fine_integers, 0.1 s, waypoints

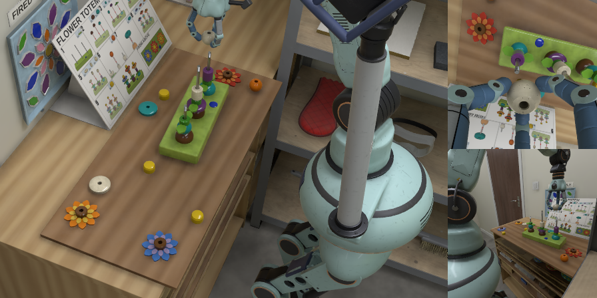R 437 -94 253, -1 1 -100, 9 100 1, 33, tips 0 -23 147, 22 13 147, -22 13 146. Base. Camera -184 1170 1378, 26 -62 -74, -88 -47 8
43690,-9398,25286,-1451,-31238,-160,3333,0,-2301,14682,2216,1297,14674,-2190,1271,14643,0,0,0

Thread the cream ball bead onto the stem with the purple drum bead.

43761,-10315,22587,-1591,-31354,103,1892,0,-1308,14322,979,531,14123,-980,602,14116,34,23,1
